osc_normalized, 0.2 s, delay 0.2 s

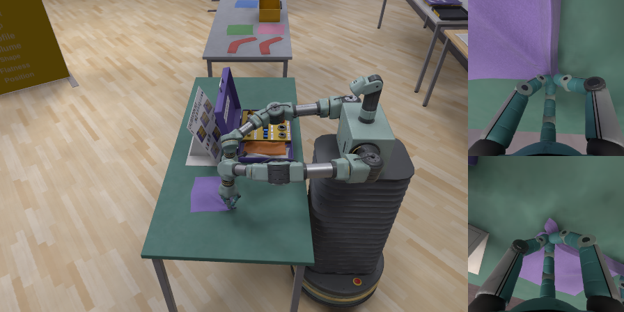R 641 -49 32, 4 -5 -100, -3 100 -5, 0, tips 0 -1 146, 12 7 140, -1 8 147. L 632 164 32, 3 6 -100, -85 -52 -6, 10, tips 0 22 142, 4 8 145, -5 7 146. Base. Camera 477 1306 1354, 8 -75 -66, -100 -7 -4

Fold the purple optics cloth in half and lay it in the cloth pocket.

[-0.011, 0.001, 0.049, 0.000, 0.000, 0.000, 0.57, 0.000, 0.000, 0.000, 0.000, 0.000, 0.000, 0.000, 0.000, 0.000, -0.019, 0.001, 0.046, 0.000, 0.000, 0.000, 0.46, 0.000, 0.000, 0.000, 0.000, 0.000, 0.000, 0.000, 0.000, 0.000, 0.000, 0.000, 0.000]
